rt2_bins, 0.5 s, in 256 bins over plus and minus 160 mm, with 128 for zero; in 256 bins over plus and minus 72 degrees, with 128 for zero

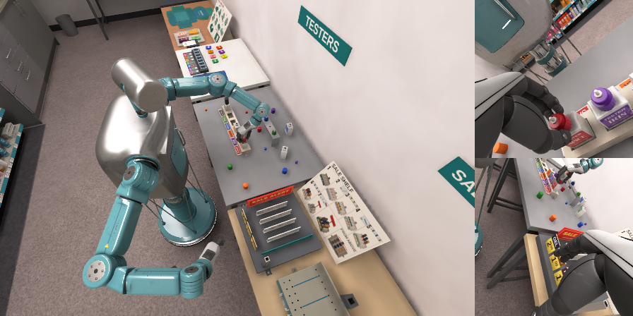R 280 -484 188, 0 0 -100, 51 86 0, 96, tips 15 -12 123, 21 106 124, 4 106 125. L 475 166 99, 0 1 -100, 93 37 0, 24, tips 15 -27 124, 24 -66 125, 6 -65 125. Base. Camera 380 -660 1114, 3 56 -83, 100 -9 -2

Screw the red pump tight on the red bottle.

0 128 128 128 128 128 128 0 128 128 128 128 128 128 128 128 128 128 128 128 128 127 223 163 127 132 128 128 124 128 128 123 128 128 128 128
